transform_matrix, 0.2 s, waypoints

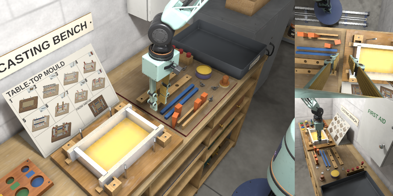R 601 308 153, 1 1 -100, 7 100 1, 43. Camera 85 977 996, 47 -54 -70, -76 -65 0
matrix: -0.998 0.067 0.011 0.601 0.067 0.998 0.013 0.308 -0.010 0.013 -1.000 0.153; gripper: 0.043

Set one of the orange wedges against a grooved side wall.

matrix: -0.995 0.101 0.002 0.582 0.101 0.995 0.002 0.259 -0.002 0.002 -1.000 0.153
